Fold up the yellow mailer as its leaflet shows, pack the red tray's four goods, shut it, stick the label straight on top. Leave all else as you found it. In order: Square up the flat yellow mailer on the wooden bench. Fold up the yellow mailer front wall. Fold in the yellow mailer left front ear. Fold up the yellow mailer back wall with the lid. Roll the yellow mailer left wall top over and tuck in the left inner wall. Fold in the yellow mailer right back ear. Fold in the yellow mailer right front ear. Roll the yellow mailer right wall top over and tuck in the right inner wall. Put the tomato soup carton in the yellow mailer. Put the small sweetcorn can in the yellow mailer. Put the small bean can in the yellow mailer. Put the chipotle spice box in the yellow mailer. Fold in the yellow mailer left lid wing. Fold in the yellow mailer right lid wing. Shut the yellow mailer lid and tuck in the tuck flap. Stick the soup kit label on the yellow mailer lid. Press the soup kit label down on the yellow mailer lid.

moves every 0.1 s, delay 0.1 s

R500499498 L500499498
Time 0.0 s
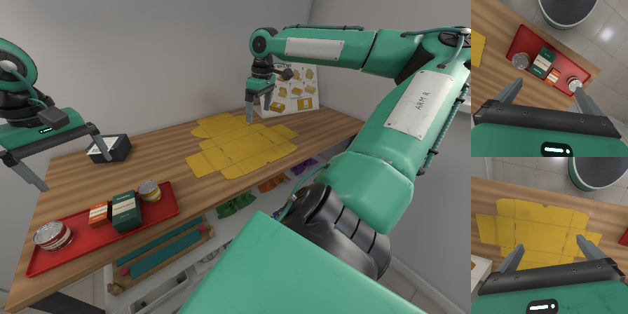C539 R523568395500600500440500420110e601516345 L414567320501600500440500420110e382525233 E447539

R500496498 L500496498
R500489499e499491502 L500489499e501492502
R501481499e499482502 L501482499e501483502
R501479498e499479502 L501479498e500479501
R501482498e499483502 L500483497e500484501
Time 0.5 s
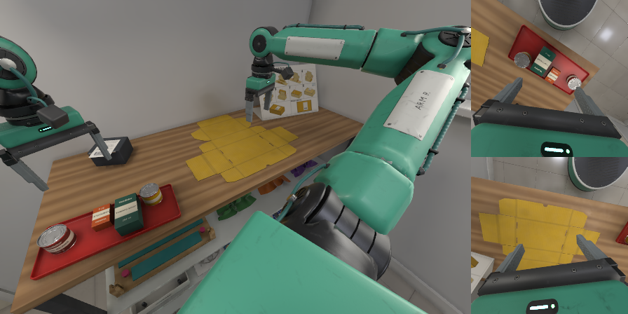C539 R523568395500600500440500420110e601518344 L414566320501600500440500420110e382526233 E447539

R500489498e499490502 L500490498e500491502
hold
R500499499 L500499499
hold
hold
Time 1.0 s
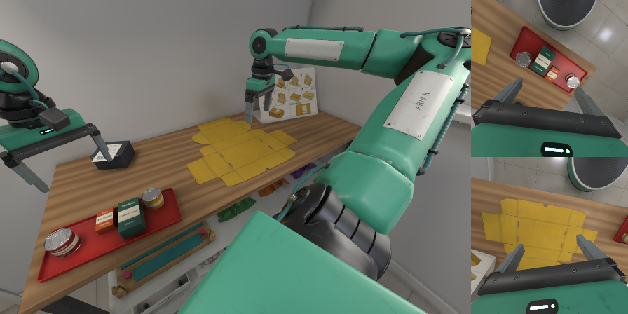C539 R523568395500600500440500420110e601517345 L414567320501600500440500420110e381525233 E447539

hold
hold
L499501499500499499500
L498505500500499498500
L496510501500498497500
L496514502501496495500
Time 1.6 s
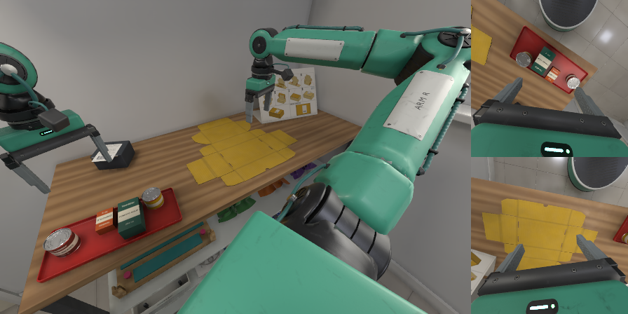C539 R523568395500600500440500420110e601517345 L414569320503600500441501420110e381526233 E447539

L499517504501494491500
L507517507502491485500e493522500
L517512511504487479500e493520499
L525504513505485476500e493517497
L529494515505483474500e494515497
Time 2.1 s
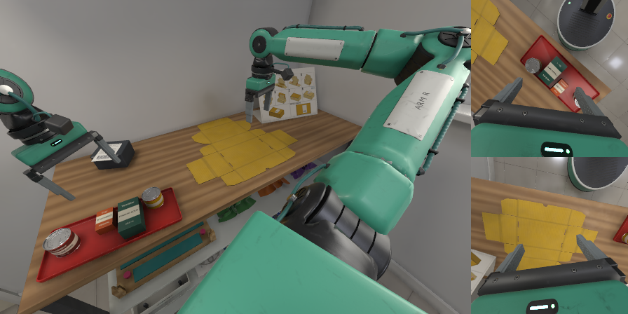C539 R523568395500600500440500420110e601517344 L418577325529596506458518411110e377535232 E447539

L531486517504481471500e495514498
L530479519502479467500e495513497
L526471521500477464500e494515495
L520465524498475462500e494517495
L512459526495473459500e494517494
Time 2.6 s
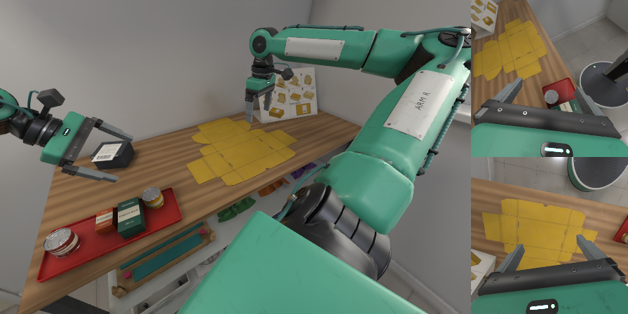C539 R523568395500600500440500420110e601517344 L432566336570565529511530405110e374542230 E447539

L501455528492472456500e494517493
L487453530490471453500e494519494
L473454531487471450500e494520492
L459460530484471447500e494521492
L445469529482472445500e495520493
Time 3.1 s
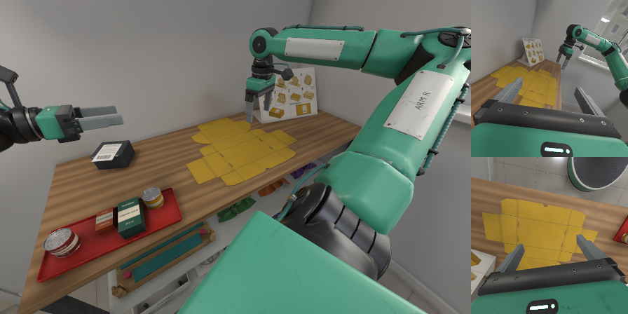C539 R523568395500600500440500420110e601517345 L426543353577507564563476426110e371551226 E447539

L433481526480473443500e495522491
L424496523478473442500e495523492
Re498499502 L419512517477474440500e496521491
L419530510477475439500e497523492
L424544505477476438500e498521493
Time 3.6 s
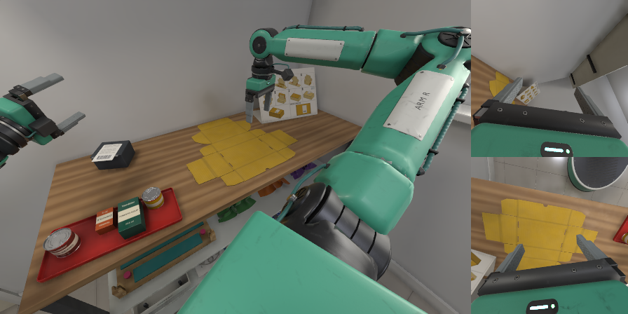C539 R523568395500600500440500420110e601517345 L388542366526483595516404478110e368561221 E447539

L437553501477477439500e500519497
L458554501478479442500
L479547504480480446500
L495541505482481450500
L503539501483481454500
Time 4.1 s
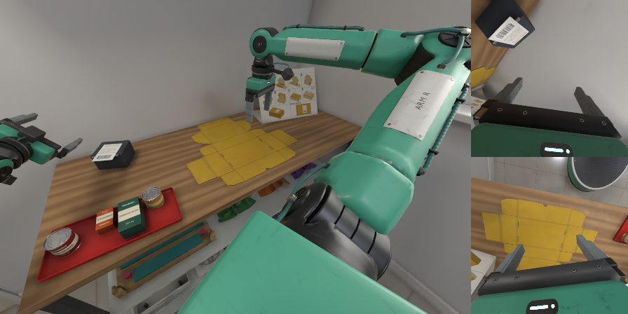C539 R523568395500600500440500420110e601516345 L363568368485520597422437501110e369571221 E447539

L502539493482481458500
L494540482479480464500
L484539471477480471500
L476536460475479477500e499488501
L471530452475479481500e495479496
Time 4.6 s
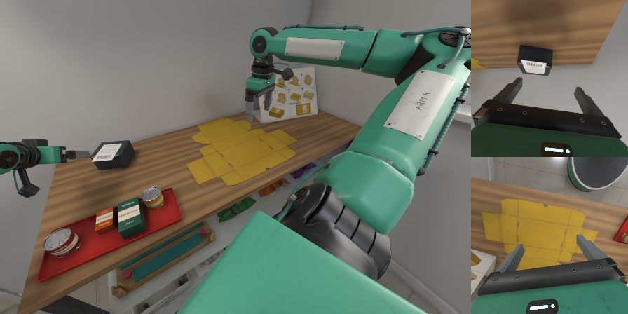C539 R523568395500600500440500420110e601516344 L359591360482565573403498478110e373575228 E447539

L471523447476480483500e494478494
L475517446477481485500e496483496
L479510448479481487500e497484497
L483505451481483489500e497484497
L487501454483485490500e497485497
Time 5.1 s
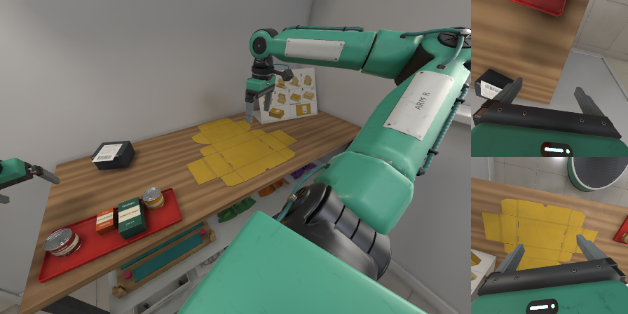C539 R523569395500600500440500420110e601517345 L346602333486593533419508442110e370567224 E447539

L489498458485486491500e497485497
L492495463487488492500
L494494469489490494500
L496494474491492495500
L497496480493493496500e500492502
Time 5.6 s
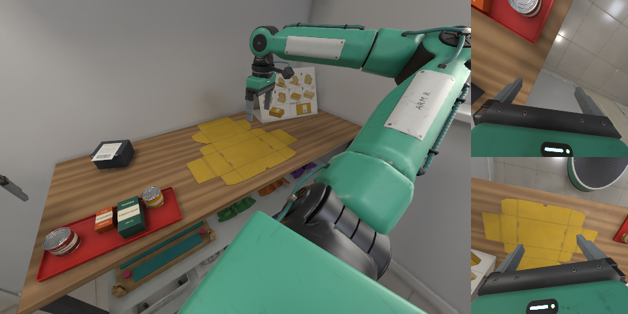C539 R523567395500600500440500420110e601516344 L342599314496600507435503424110e368559221 E447539

L498497485495495497500
L499497491497498499500
hold
hold
L501499498500500500500
hold
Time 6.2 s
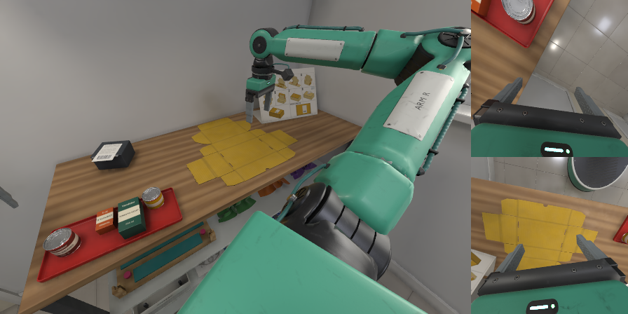C539 R523568395500600500440500420110e601517345 L341599309500600500440500420110e368558220 E447539

hold
L500499499
R501501499500501501500
R502504500499502502500e501508504
R503507501497503503500e502513506
R503510503496504503500e503518508
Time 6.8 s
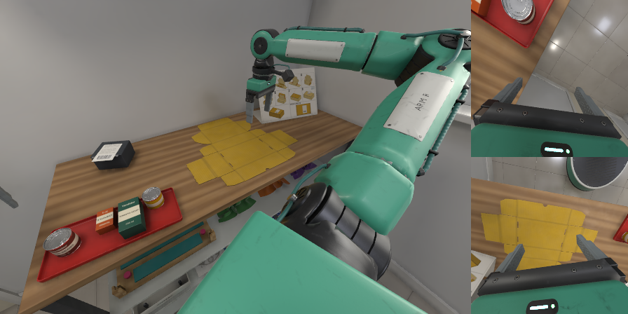C539 R523569395499600499439499421110e602518345 L341599309500600500440500420110e368558220 E447539

R502513503496505504500e504524510
R501516503495505505500e504528511
R499519503494505505500e502529512
R495522503493505505500e499533515
R490524502492505505500e497537517
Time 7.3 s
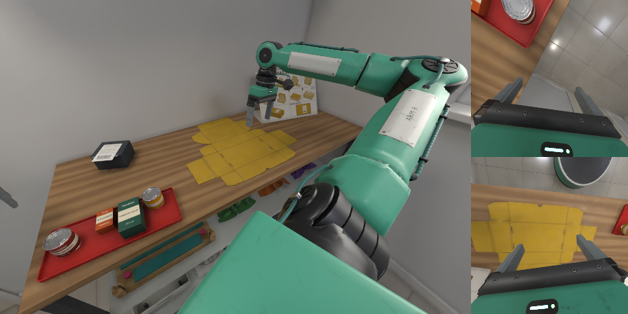C539 R524577398490599490433486427110e604530349 L341599309500600500440500420110e368558220 E447539

R486525501491505505500e493539519
R481526500491504505500e490540519
R474526499491503504500e482540523
R468525497491502503500e478537524
R463523496491500502500e472535524
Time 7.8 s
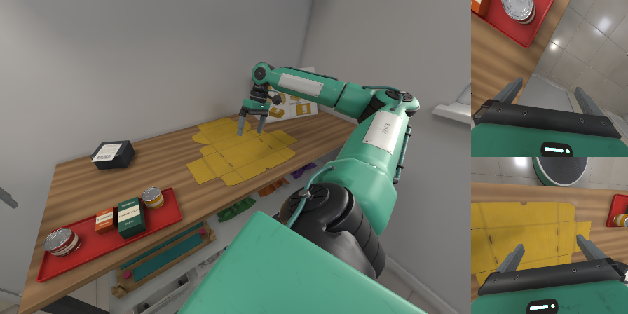C539 R515592399480595475429468437110e600550358 L341599309500600500440500420110e368558220 E447539

R458519494492499501500e466532526
R454516491493498500500
R451511490495498499500e458524524
R450506488497497498500e455509523
R447500488498496497500e449500523
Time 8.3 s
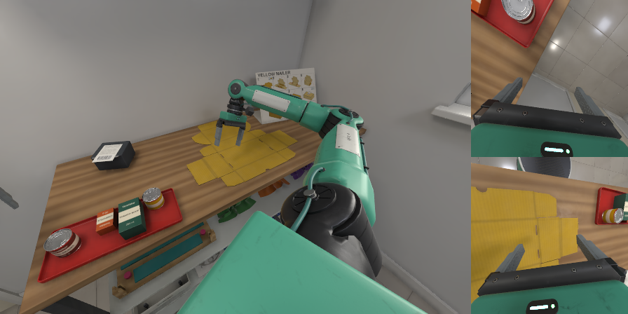C539 R492603396479590461431459441110e583566370 L341600309500600500440500420110e368558219 E447539

R446498490500495496500e446496521
R447498496503495496500e446494517
R448498504507496497500e445490514
R450498510510496497500e445485511
R454496515511495498500e447482507 Le502502504
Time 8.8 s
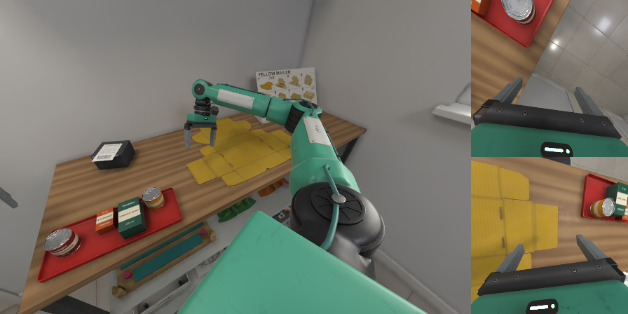C539 R464603394489592462433465435110e555563380 L341599309500600500440500420110e368558219 E447539

R457493517512495498500e450480503
R462490517513496498500e455479500
R467488516513497498500e459479498
R472486515512497498500e464481496
R477485513511498498500e469482495
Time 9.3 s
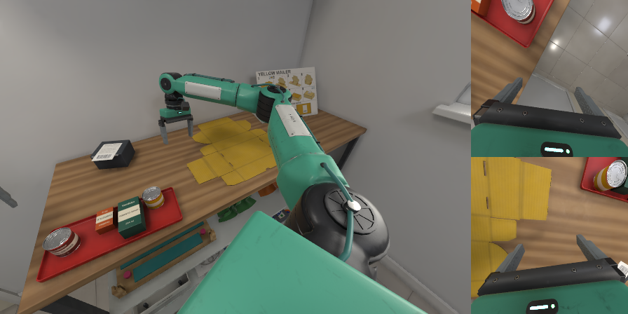C539 R441599403496598482437484424110e530552382 L342599309500600500440500420110e368557219 E447539

R481486511510498499500e474484495
R485487509509498499500e478487495
R490489506507499499500e482491496
R494492504e487495497
R497496501502500500500e492497498
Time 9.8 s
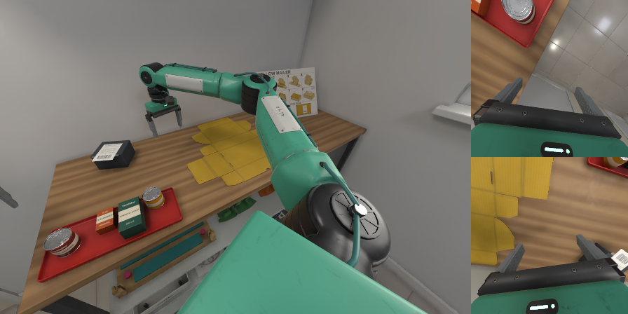C539 R432593410500600498440499420110e519544379 L342599309500600500440500420110e368557219 E447539

hold
hold
hold
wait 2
R501497497
hold
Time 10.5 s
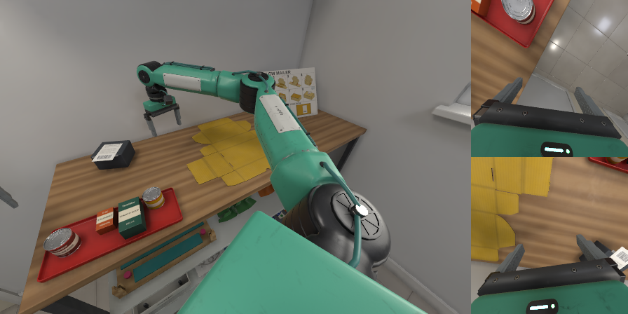C539 R431592410500600500440500420110e518543379 L342599309500600500440500420110e368557219 E447539

hold
hold
B499499499
B497493496
B493483490
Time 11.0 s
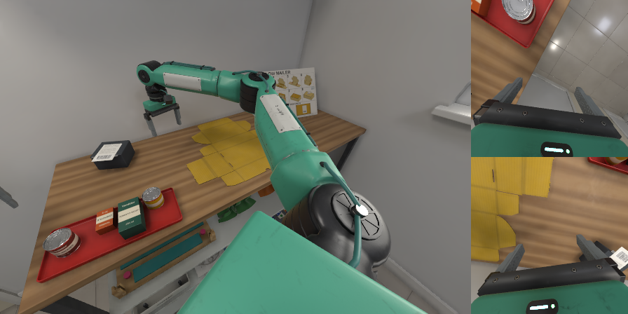C539 R431592410500600500440500420110e518542379 L342600309500600500440500420110e368557219 E447539

B489473484
B485465479
B481457475
B478450471
B475445467
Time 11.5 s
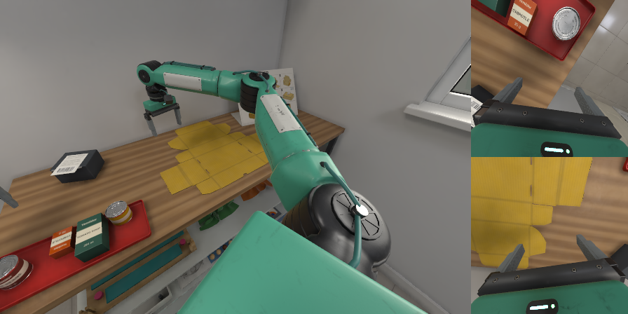C539 R431592410500600500440500420110e515542378 L342599309500600500440500420110e366557216 E447539

B473441464
B473439463
B473439463
B473440464
B474442465
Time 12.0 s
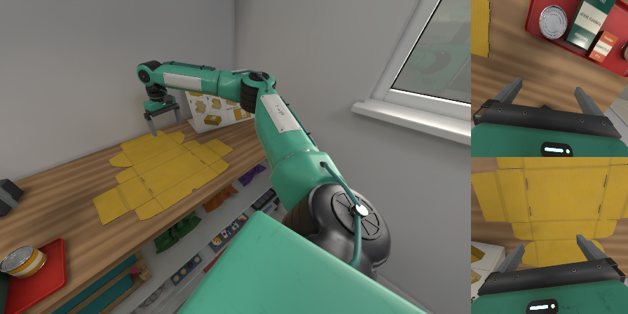C539 R431592410500600500440500420110e513542377 L342599308500600500440500420110e365557215 E447539

B476447468
B479453471
B482459475
B486468481
B490477486
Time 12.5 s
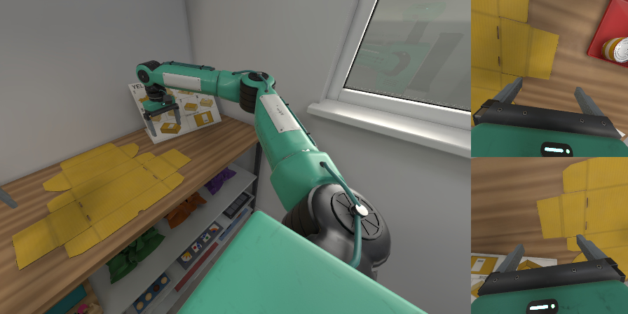C539 R430592410500600500440500420110e514542377 L341599308499600500440500420110e366557217 E447539

B494487492
hold
hold
hold
hold
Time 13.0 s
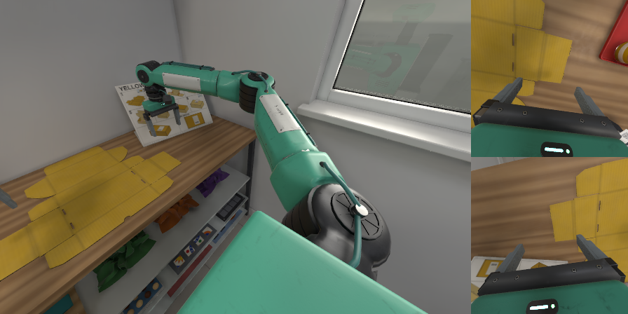C539 R430592410500600500440500420110e518542379 L341600308500600500440500420110e368557219 E447539

L503498500500500500500
hold
hold
hold
hold
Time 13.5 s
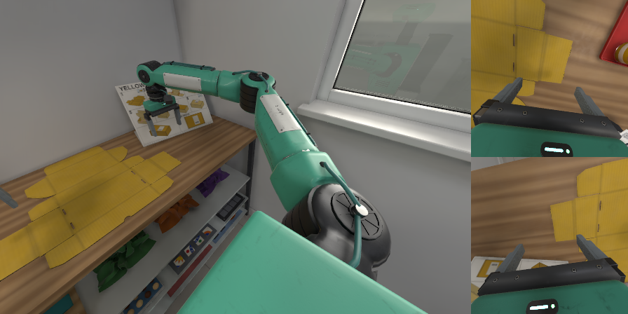C539 R431592410500600500440500420110e518543379 L342599309500600500440500420110e368557219 E447539

L501499499
E505501
E525506
L500499498 E556514
E590522
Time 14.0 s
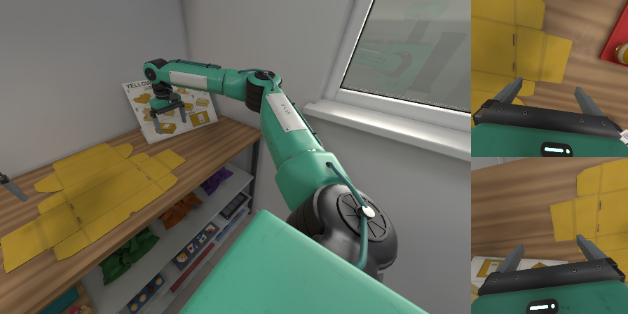C540 R441592414500600500435500424110e526542378 L346599317500600500436500423110e368557227 E450540

E617528
E631532
E631532
E615528
E585521
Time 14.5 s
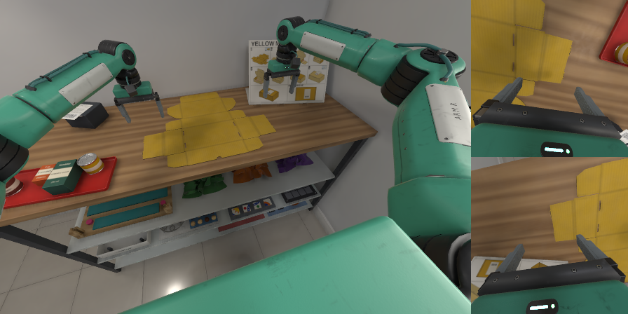C549 R560589416500600500403500476110e608539337 L427596394500600500403500476110e391554308 E486549

E549512
hold
hold
hold
hold
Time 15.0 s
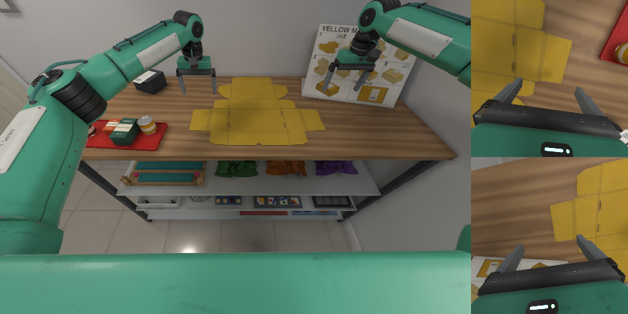C552 R601588399500600500400500499110e629538310 L466595408500600500400500499110e412553332 E500552

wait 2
R490507509500500500472 L497503504500500500472
R481515519500500500460 L494508510500500500460
R477519525500500500460 L492511514500500500460
R477519525500500500460 L492511514500500500460
R477519524501500500460 L493511514500501500460
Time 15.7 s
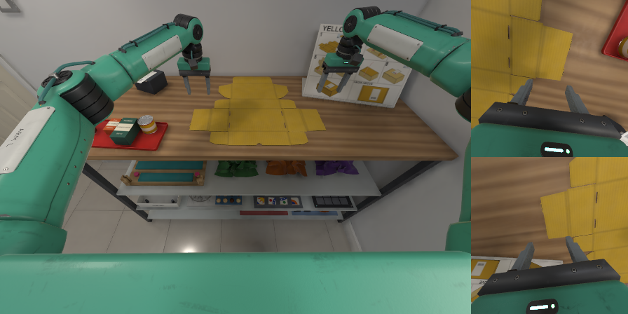C552 R594594407500600499400500499057e622541317 L464599412500600500400500499059e414554333 E500552

R477520523501500500460 L492513515501501500460
R480523522500501500473 L493516513501500500471
R483526520 L495519511
R489532515e468518515 L497524509
R495533510 L499528506
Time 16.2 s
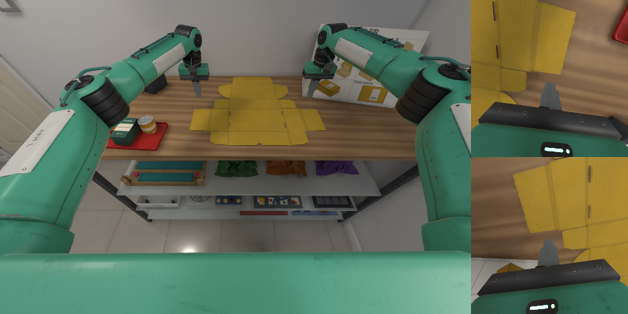C552 R584607420499600499400499500000e604549328 L461608420500600500400500500000e422558334 E500552

R499520504 L499518503
R500506500 L500505500
hold
hold
hold
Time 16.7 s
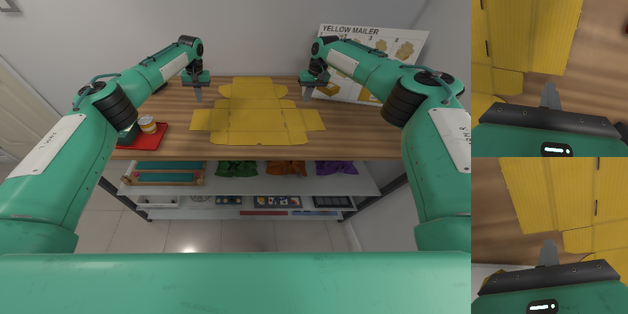C552 R583615422500600500400500500000e599553331 L461615422500600500400500500000e426561335 E500552

hold
R499499498 L499499497
hold
hold
hold
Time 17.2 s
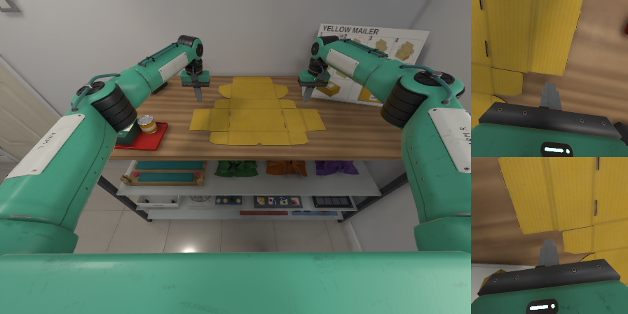C552 R583615422500600500400500500000e599553330 L461615422500600500400500499000e425561335 E500552

hold
R502503498 L501503498
R506511499 L504510497
R509517499 L506515497
R509519499 L507517498
R508514499 L505513498
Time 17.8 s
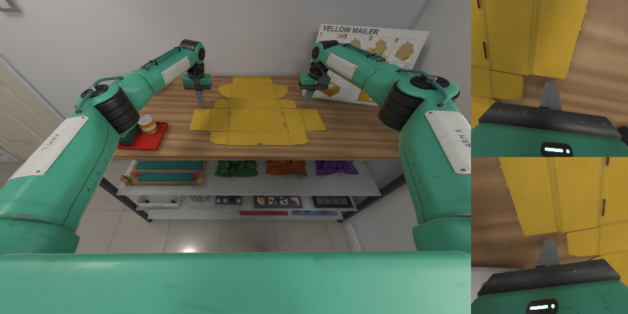C552 R586620422500600500400500500000e599556330 L462619422500600500400500500000e426563335 E500552

R504507498 L503506498
R501502498 L500501498
L499501498
R500501498 L499501498
hold
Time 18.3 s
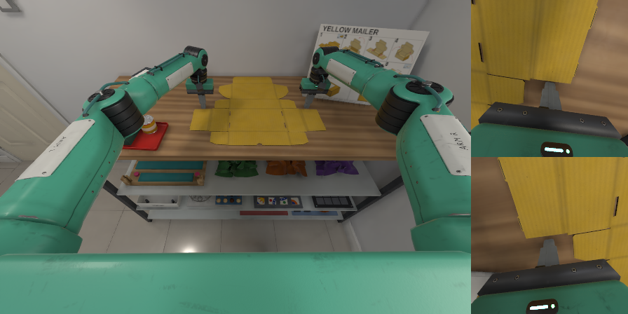C552 R588623423500600500400500500000e599558331 L464623422500600500400500499000e428566335 E500552

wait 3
L500500499
L500501499
hold
hold
R501500493 L500501494
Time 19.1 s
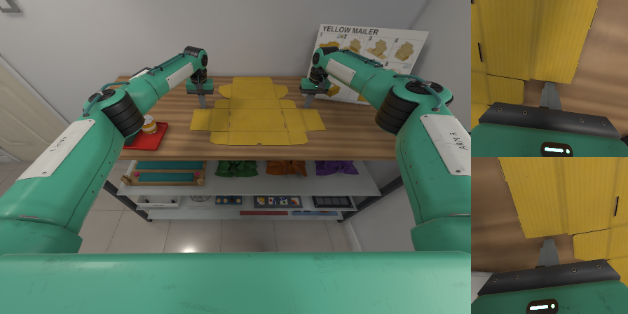C552 R588623423500600500400500500000e599558331 L464623422500600500400500499000e428566335 E500552

R502500485500500499500 L501501485500501500500
R502500477 L501501476
R501500472 L501501471
R500499471 L500501471
R500499471 L499501472
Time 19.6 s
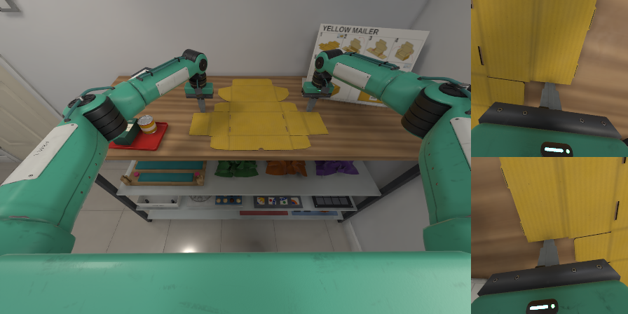C552 R588623414501600501400501500000e611556325 L464623412500600501400500500000e416568332 E500552

R500499472 L499501472
R500499473 L500501472
R500499473 L500501472
R500499472 L499501472
R500499472 L499500472
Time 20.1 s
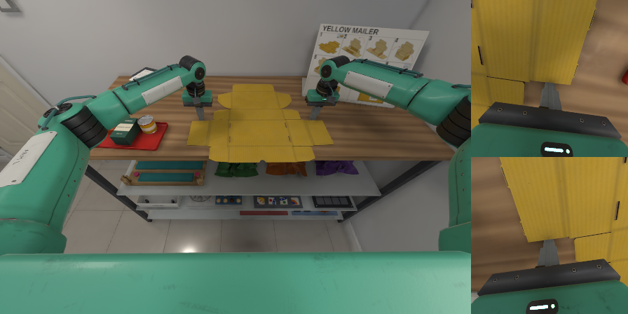C552 R588624399501600500400501500000e625555316 L464623398500600501400500500000e403571328 E500552

R500499473 L500500472
R499499479 L500500478
R499500489 L499500489
hold
hold
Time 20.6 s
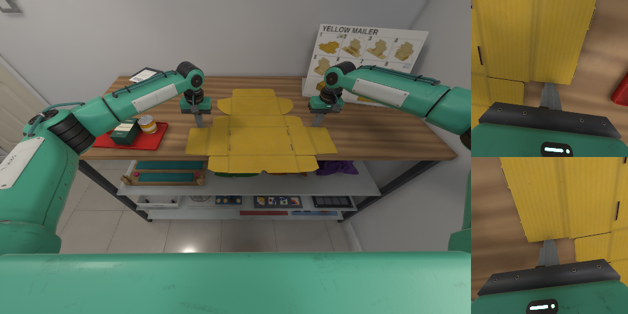C552 R588624390500600500400500500000e633555310 L464623389500600500400500500000e396573325 E500552

R497482498500499500500 L499479502500499500500
R493467495501498500516 L499460504499497499500
R481471483502499500500e503485496 L501461503497492495500
R470487470503500500523 L503476502493486491500e505494503
R462495464503500500500 L503485506490480487500e506499503
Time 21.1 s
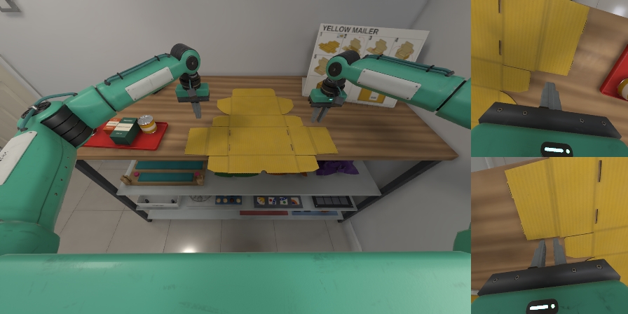C552 R582614385500600502400500498026e634551308 L465610390505600497400505492000e396568326 E500552

R459498462503500500516 L504488509488477485500
R458500460503500500500 L505493511488475484500
R458500460503500501516 L506495514488475484500
R458499460503500501500 L506496514488475484500
R458499460503500500517 L506497512488475484500
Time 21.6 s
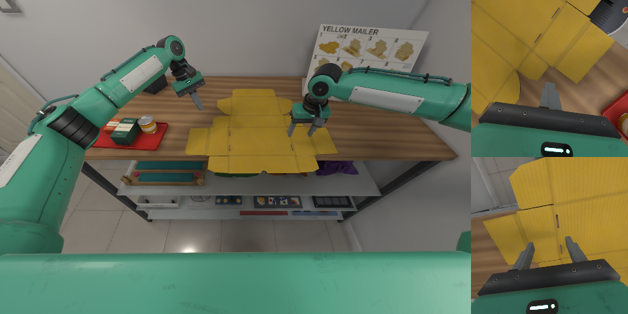C552 R561614364500600508400500499065e636550306 L468606396537591484419524447000e399571326 E500552

R458500460503499500500 L505497512488475484500
R458500459503499501516 L505498512488475484500
R458500460503500501500e479497518 L505498512488475484500e496514495
R460500461503500500512 L505497513488475484500
R464503465503500500500 L504496514488475484500
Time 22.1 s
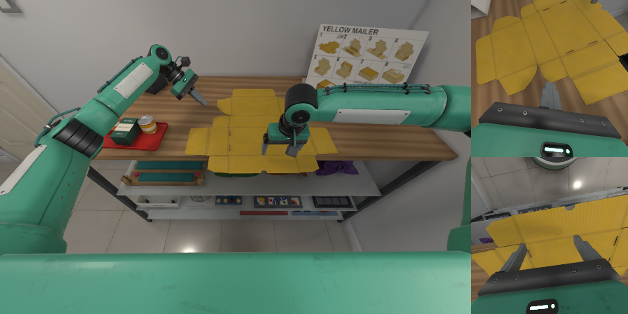C552 R538614343500599515400500498108e628549313 L471605404569572489461525412000e398579324 E500552

R470509471 L504497514488475484500
R482518483501500501500 L504497515489475484500
R494524494 L504497515489475484500
R500521499 L504499512490478486500
R501516501 L505501509492483489500
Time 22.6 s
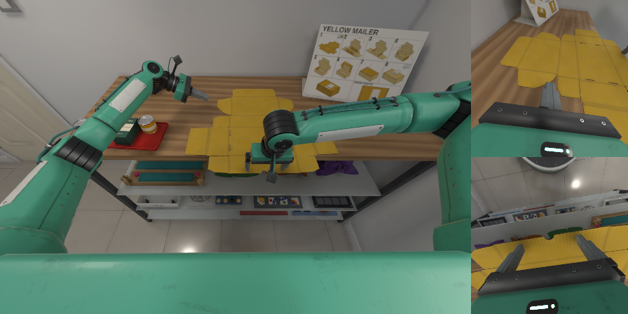C552 R528623333500598518400500498110e619553321 L473604412587548513511507401000e394590319 E500552

R500514502e499506501 L506505505495491494500
R500513503 L509509502499497498500
R500508502 L523512504e516503507
L538512507e527501513
L546512508e534502515
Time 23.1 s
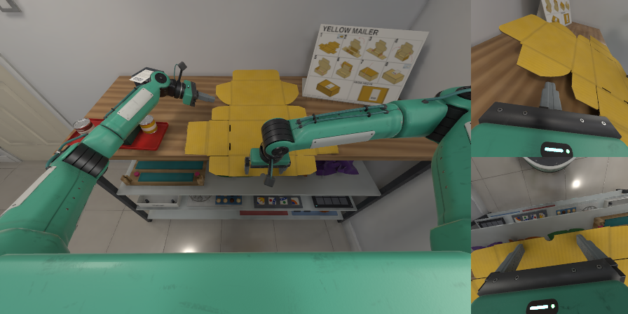C552 R528629335500598518400501499110e618556322 L480608416589542520522500403000e396595317 E500552

R500498499 L544512507
R500488497 L527507504
R500476497501500500500
R500464506507500500500
R500459519514500500500 L499498498
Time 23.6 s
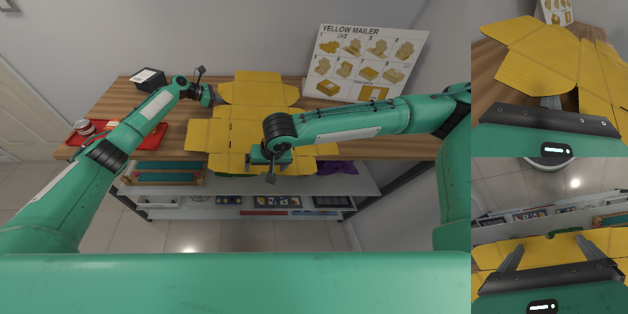C552 R528622334500598519400500499110e618554321 L495612419588542520522500403000e408596322 E500552

R503468537521500500500e502482497
R505482551525500501500e505491496
R506491557526500501500e505502497
R506495554525500500500e504508499
R504503540519500500500e501511501
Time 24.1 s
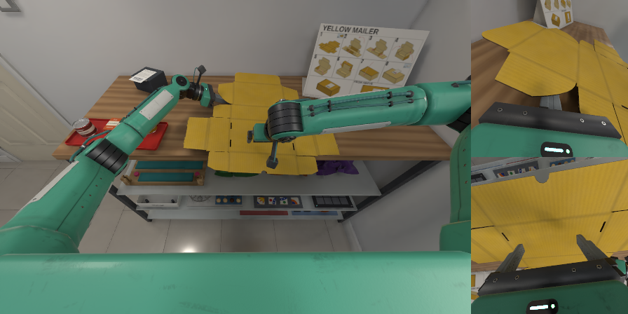C552 R530610358499582557400500498110e620547319 L495612419588542520522500403000e408596322 E500552

R503512523512500500500e498513502
R501518510507500500500
R500522502504500500500
R500524499
R500522499502500500500
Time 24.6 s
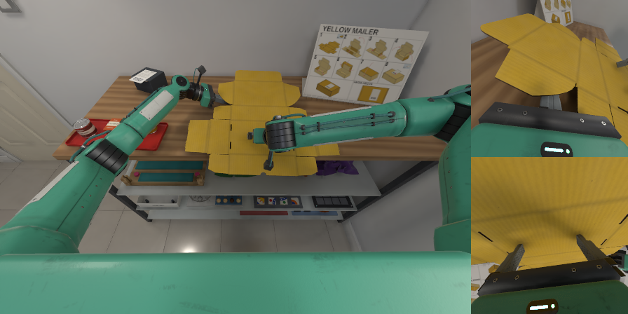C552 R531618368499572570400501498110e620554320 L495613419588542520522500403000e408596322 E500552

R500515498
R500509497499500501500
hold
hold
L501485497499504500500
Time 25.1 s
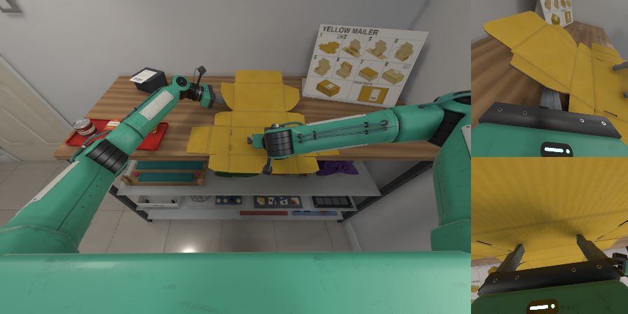C552 R531622368499570572400501498110e619558321 L495613419588542520522500403000e408596322 E500552

L501471493499507500500
L501463485500508500500
L501463476500508500500
L501464467500507499500
L501469461500506499500e477496492
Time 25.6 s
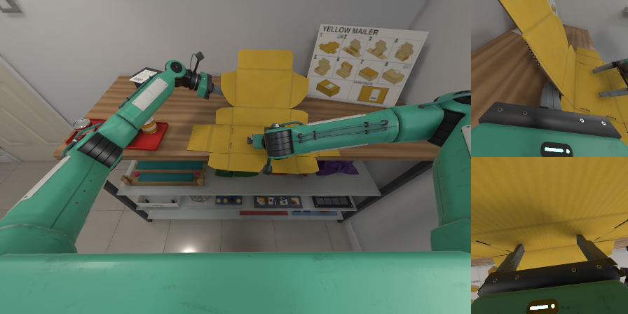C552 R531622368499570572400501498110e619558321 L495597411590543509510500401000e406591324 E500552

L501476456500506499500e475498490
L501481453499505499500
L501490451499504500500
L502497451
L502504455
